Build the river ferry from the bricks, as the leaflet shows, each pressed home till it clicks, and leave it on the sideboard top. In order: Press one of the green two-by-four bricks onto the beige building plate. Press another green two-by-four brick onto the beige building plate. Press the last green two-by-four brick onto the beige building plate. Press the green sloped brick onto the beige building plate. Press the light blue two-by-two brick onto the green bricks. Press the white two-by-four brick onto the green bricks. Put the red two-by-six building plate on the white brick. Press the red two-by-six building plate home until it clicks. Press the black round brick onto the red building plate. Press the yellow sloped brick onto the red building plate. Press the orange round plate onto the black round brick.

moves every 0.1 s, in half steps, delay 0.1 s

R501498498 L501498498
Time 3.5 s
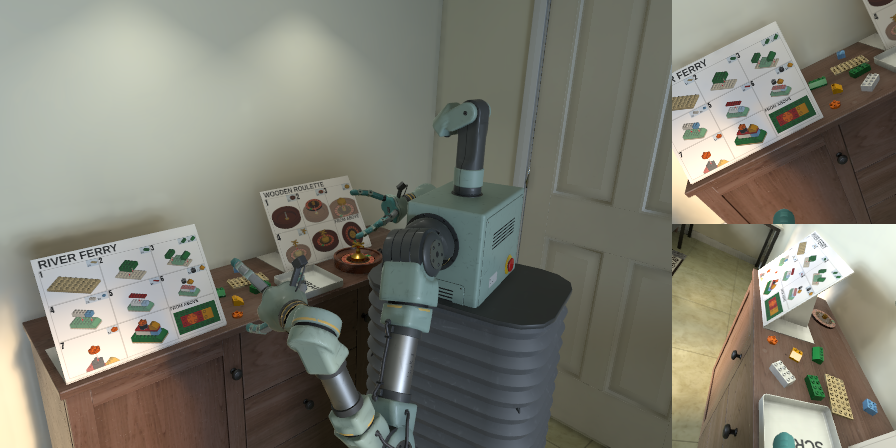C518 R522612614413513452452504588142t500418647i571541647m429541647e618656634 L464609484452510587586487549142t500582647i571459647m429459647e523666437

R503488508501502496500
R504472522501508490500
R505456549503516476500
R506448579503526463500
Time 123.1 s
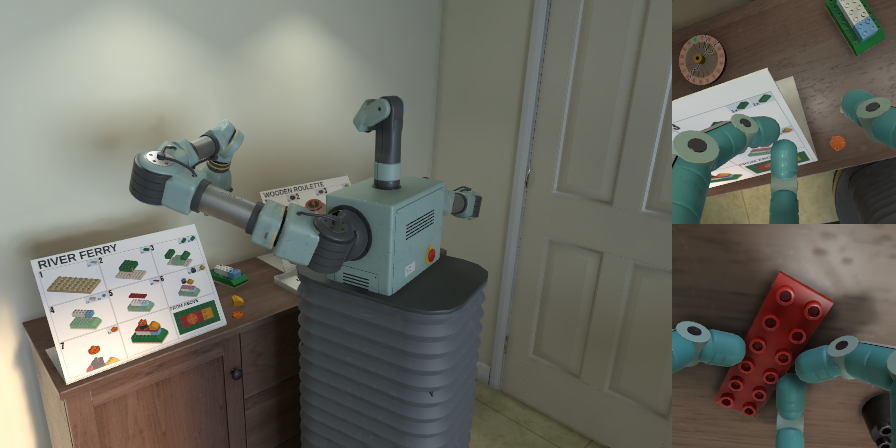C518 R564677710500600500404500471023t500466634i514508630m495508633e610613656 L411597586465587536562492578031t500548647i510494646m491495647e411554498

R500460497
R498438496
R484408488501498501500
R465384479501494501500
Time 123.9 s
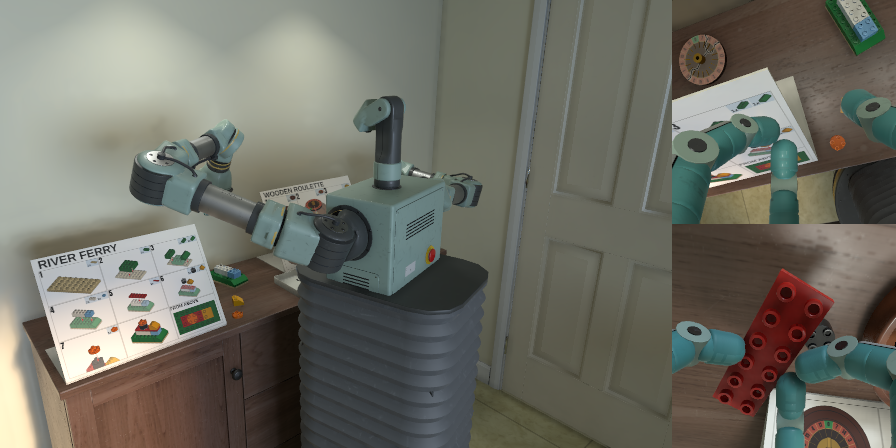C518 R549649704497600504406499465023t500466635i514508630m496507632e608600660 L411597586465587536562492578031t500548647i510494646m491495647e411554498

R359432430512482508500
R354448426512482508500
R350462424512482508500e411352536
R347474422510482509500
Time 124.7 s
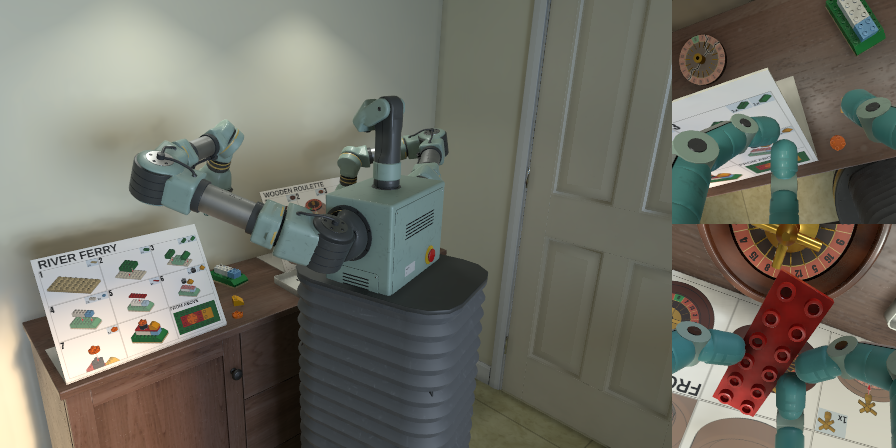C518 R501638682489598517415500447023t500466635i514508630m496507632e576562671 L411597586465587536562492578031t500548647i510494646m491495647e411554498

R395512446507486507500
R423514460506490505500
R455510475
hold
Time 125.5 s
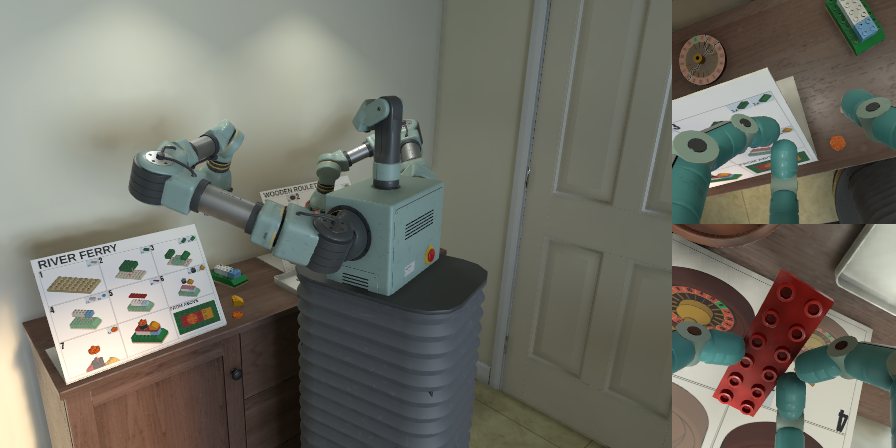C518 R485641674484597520419499441023t500466635i514508630m496507632e560559672 L411597586465587536562492578031t500548647i510494646m491495647e411554498

hold
hold
R501496499
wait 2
B501504501
B505516502
B510529504
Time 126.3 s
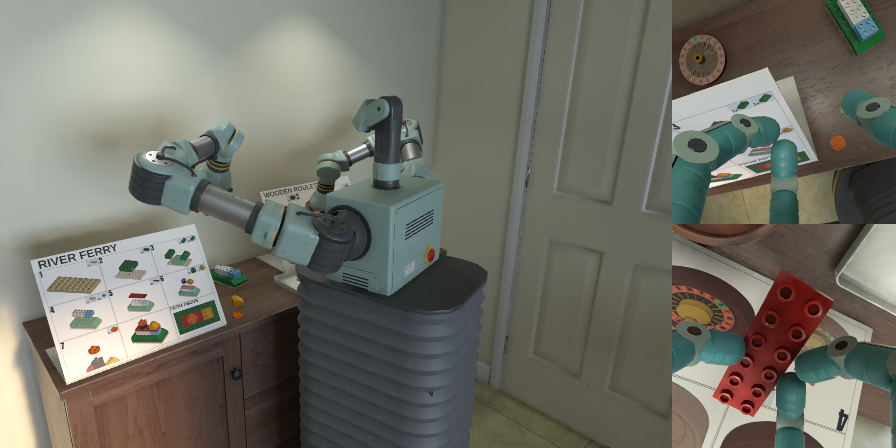C518 R485641674483597520420498441023t500466635i514508630m496507632e558559670 L411596586465587536562493578031t500548647i510494646m491495647e409554496

R490494491 B512535505
R488494489 B510530505
B505517503
hold
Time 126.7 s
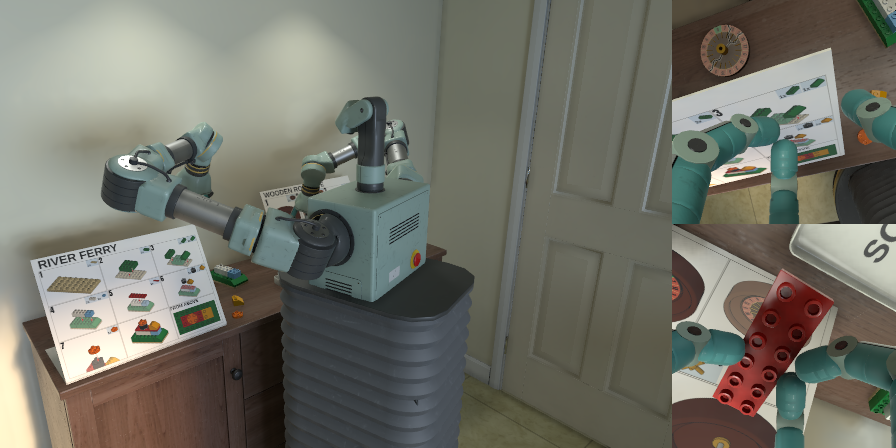C518 R469640663484597520420500439023t500466635i514508630m496507632e546558663 L396598573466587536561491579031t500548647i510494646m491495647e399554486

hold
hold
hold
hold
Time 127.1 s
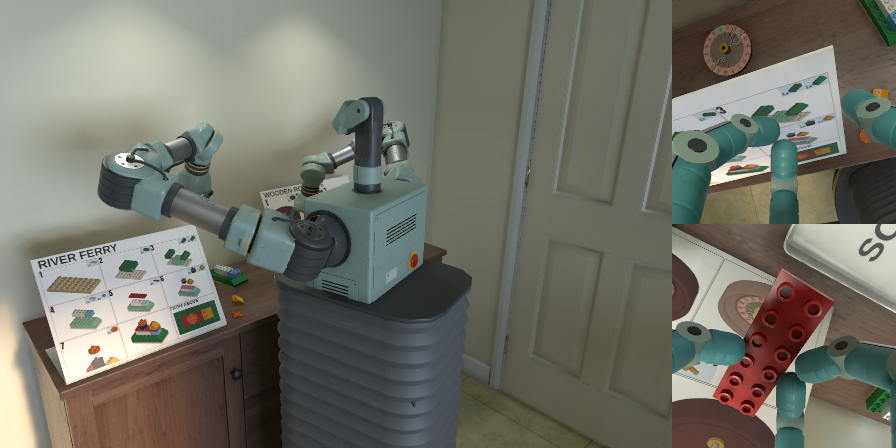C518 R473641666483597519420498440023t500466635i514508630m496507632e547559663 L401596577464586535561493579031t500548647i510494646m491495647e400554487

hold
hold
hold
hold
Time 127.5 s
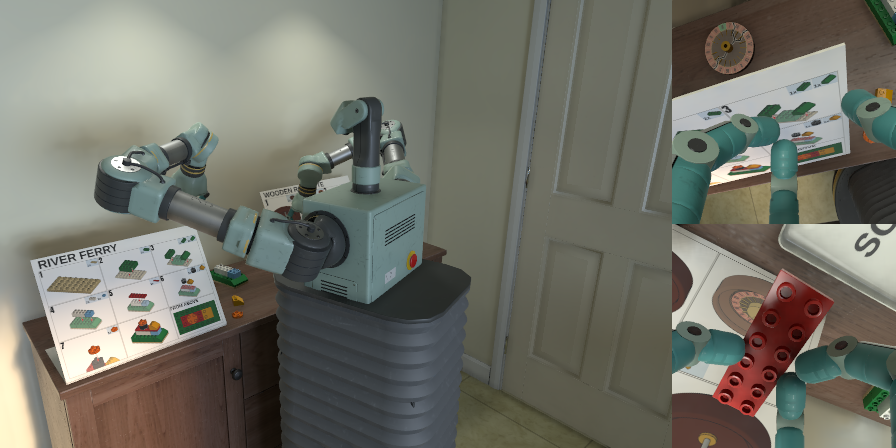C518 R470641664484597520420499440023t500466635i514508630m496507632e546559663 L398597574465587536561492579031t500548647i510494646m491495647e400554487

hold
hold
hold
hold
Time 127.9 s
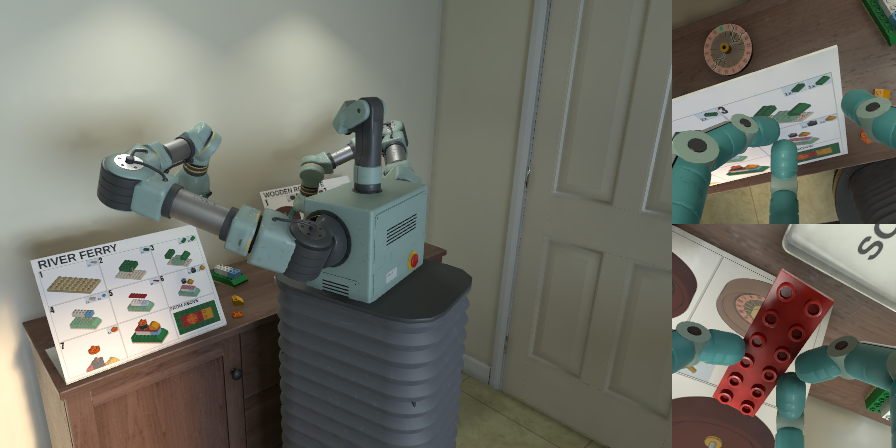C518 R471641665483597520420499440023t500466635i514508630m496507632e546559663 L399596575465587536561492579031t500548647i510494646m491495647e400554487

R501496499
R504494501500502500500
R509492505499504501500
R513488512
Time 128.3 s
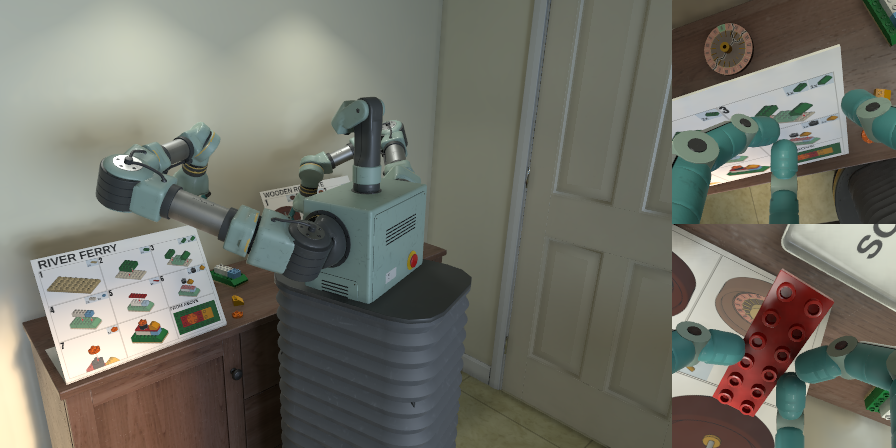C518 R471640665484597520420499440023t500466635i514508630m496507632e547559663 L399597575465587536561492579031t500548647i510494646m491495647e400554487

R516486518497506503500
R522482523497508503500e527496498
R527478527496512504500e531494496
R530474533495514506500e535494494
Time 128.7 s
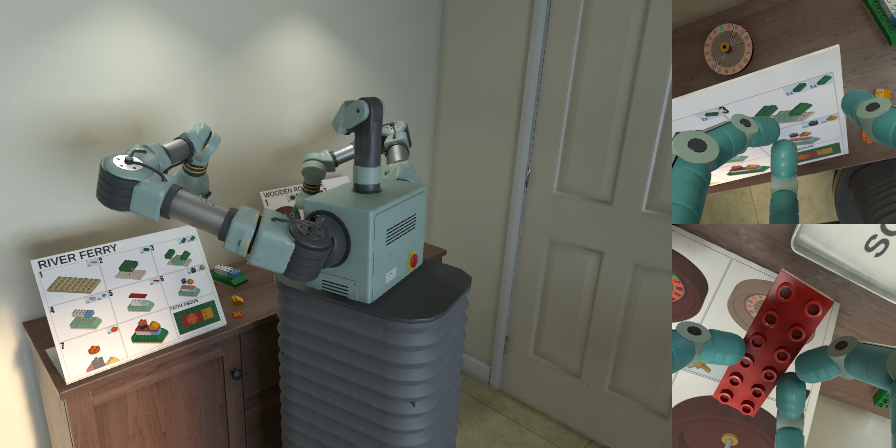C518 R474639668483597519418497443023t500466635i514508630m496507632e552558662 L399597575465587536561492579031t500548647i510494646m491495647e400554487

R535474535495516506500e544496494
R540474537493516507500e546502494
R544472538495518509500e551504492
R547472538493518510500e555506491
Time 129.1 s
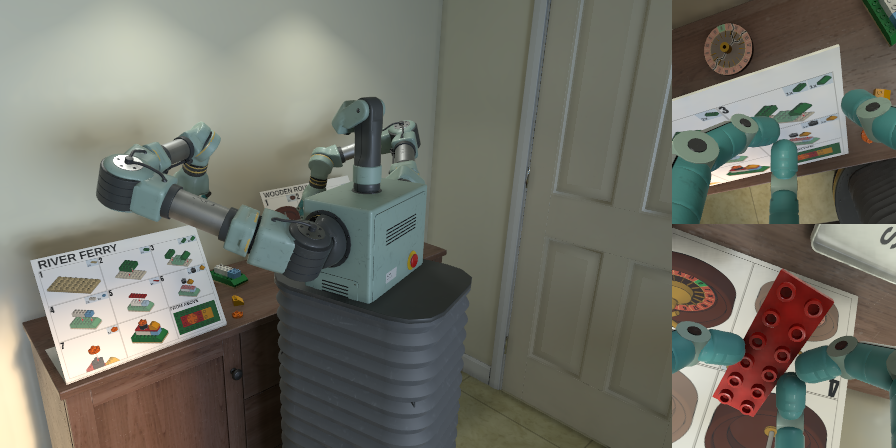C518 R480635674481597517414491450023t500466635i514508630m496507632e560559661 L399597575465587536561492579031t500548647i510494646m491495647e400554487

R548474539493520510500e555510491
R550474538492520512500e556514489
R551478533492520512500e556518489
R551482531491520513500e558522488
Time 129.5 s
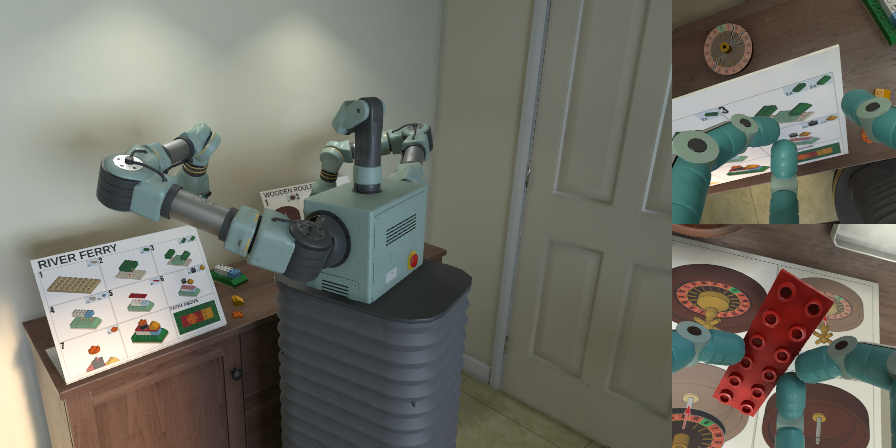C518 R487631681476596515409484461023t500466635i514508630m496507632e571561659 L399597575465587536561492579031t500548647i510494646m491495647e400554487

R548486528492520514500e553528489
R543490524491518516500e553534489
R539494517491516516500e551538490
R533498511492514517500e544546491
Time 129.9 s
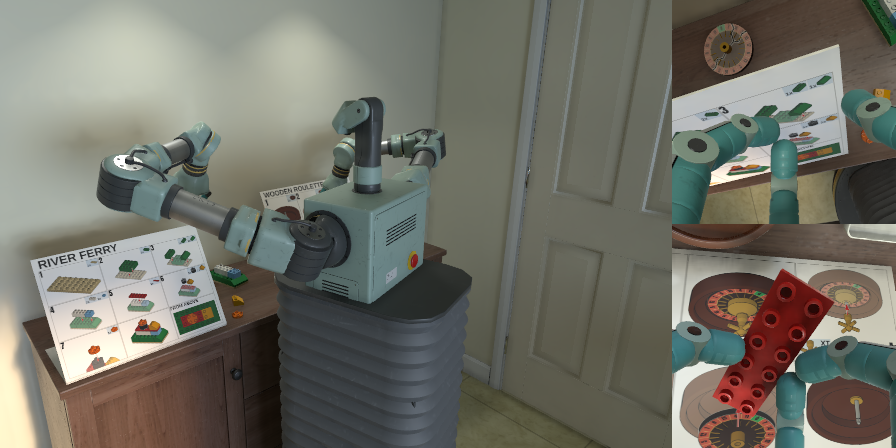C518 R495629686470594513408474472023t500466635i514508630m496507632e581567657 L399597575465587536561492579031t500548647i510494646m491495647e400554487

R526500508492512517500e542544490
R519502504494510516500
R513502501495508514500e527548495
R507504498495504512500e520542496
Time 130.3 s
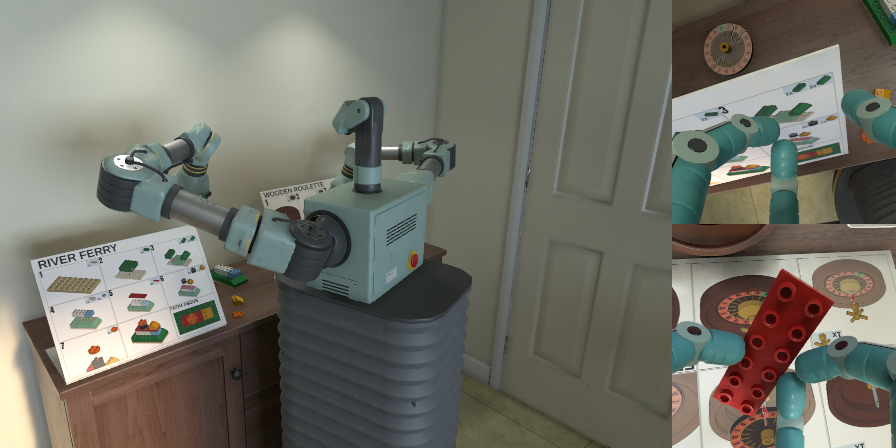C518 R498630688462592511409464479023t500466635i514508630m496507632e588575656 L399597575465587536561492579031t500548647i510494646m491495647e400554487

R504504496495502512500
R501506493495502512500
R500506492495502512500e513518495
R495506490495500514500e508516497
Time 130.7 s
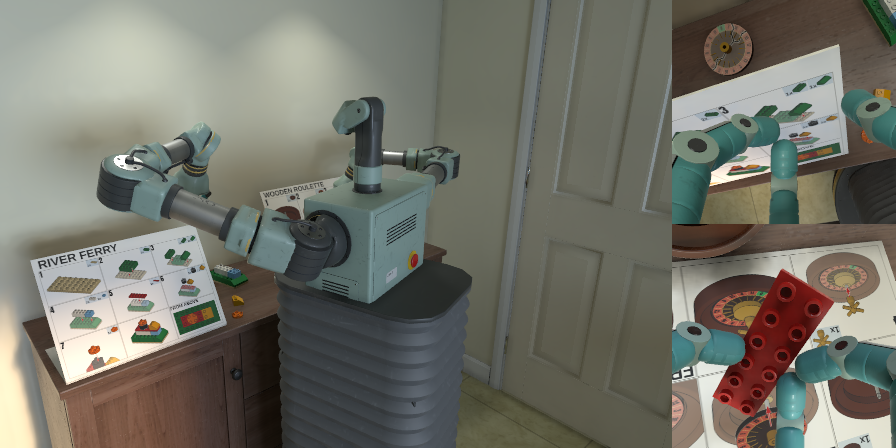C518 R498631688455589509411457482023t500466635i514508630m496507632e590579655 L399597575465587536561492579031t500548647i510494646m491495647e400554487

R493504490493500513500e506504497
R493504490495498512500e503488497
R494502492497498509500e494460497
R490500490497498509500e490442496
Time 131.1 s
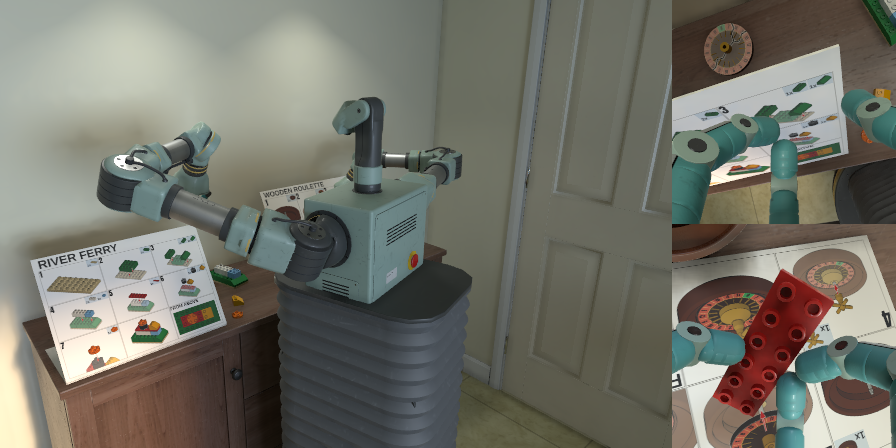C518 R497632687449586506414451484023t500466635i514508630m496507632e591577654 L399597575465587536561492579031t500548647i510494646m491495647e400554487

R477502484495496514500e489482503
R459504476492492520500e492550512
R447504472490488523500e488606519
R442498471490486523500e480624522
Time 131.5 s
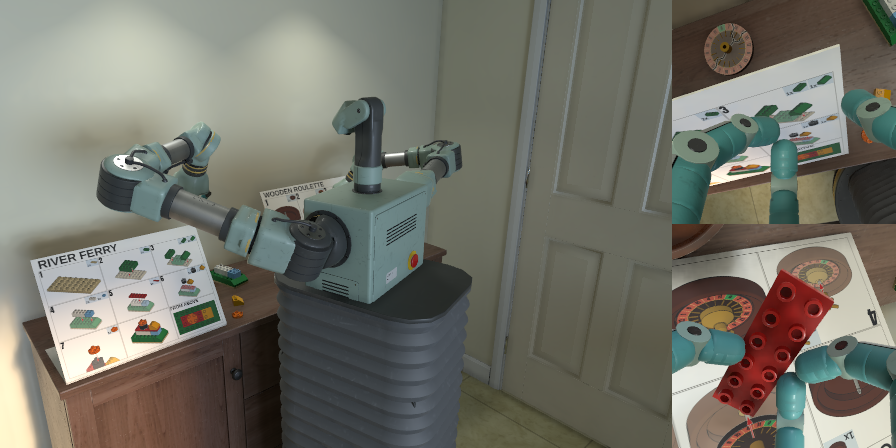C518 R492633684443582502419444483023t500466635i514508630m496507632e590579655 L399597575465587536561492579031t500548647i510494646m491495647e400554487

R441494470489484520500e470614521
R438488467489484520500e461594518
R432484462491482519500e453580519
R428480457491480519500e443564521
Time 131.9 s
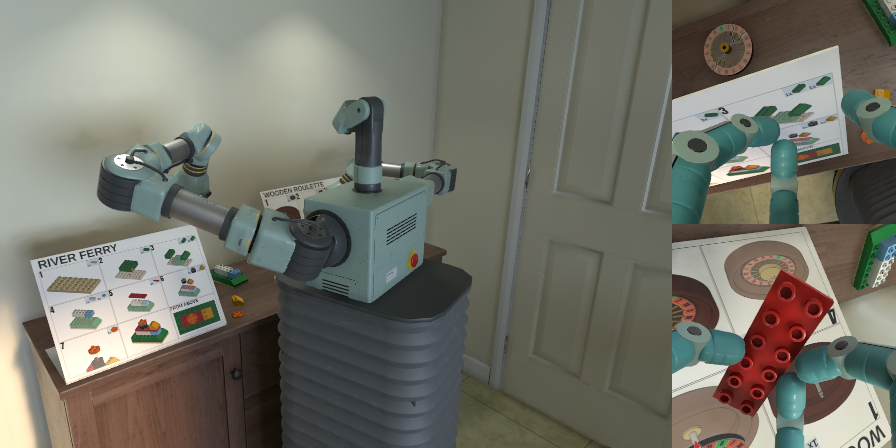C518 R482632680434574492428433480023t500466635i514508630m496507632e585595658 L399597575465587536561492579031t500548647i510494646m491495647e400554487

R425476458489478517500e437556521
R425470458488478516500e430542522
R425466455488476516500e424534523
R425460452489476515500e423524521
